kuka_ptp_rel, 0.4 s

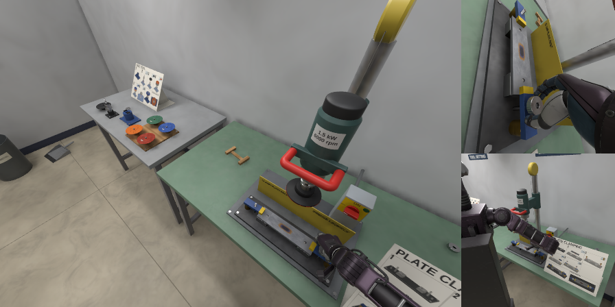R joints -23 51 -14 105 4 -41 36, 340 -356 87, 1 -25 -97, 100 5 0, 40, tips 13 13 104, 20 66 105, 5 66 105, -9 34 52, -18 33 47. Torso joints 925. Base. Camera 132 -9 789, 72 -6 -69, -8 -100 0

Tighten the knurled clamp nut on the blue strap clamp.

PTP_REL {A1 2.77, A2 11.00, A3 -6.21, A4 -8.09, A5 22.97, A6 17.32, A7 -1.78}
GRIP(40.6)
SET_ring({ring_x 0.0, ring_y -0.9, ring_z 1.0})
SET_little({little_x -0.8, little_y -0.1, little_z 1.2})
